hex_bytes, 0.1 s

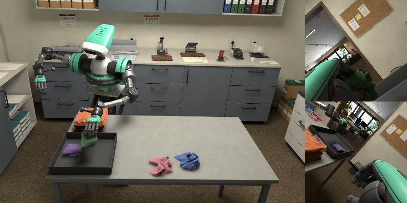R -760 798 1732, 14 94 -32, 38 -35 -86, 26, tips 15 27 124, 21 67 125, 4 67 125, -13 68 121, -27 70 110. L -342 850 1260, -4 78 -63, 5 63 78, 11, tips 18 -38 123, 22 -65 126, 4 -63 125, -12 -61 121, -28 -59 109. Base. Camera 1012, 1 44 90, 100 -3 0

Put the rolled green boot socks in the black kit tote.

800800800800800800BC08008008008008008008008008008008008008008008007C37DC8BB8207F37FCFEE800800800800800800800800800800800800800800800800800800
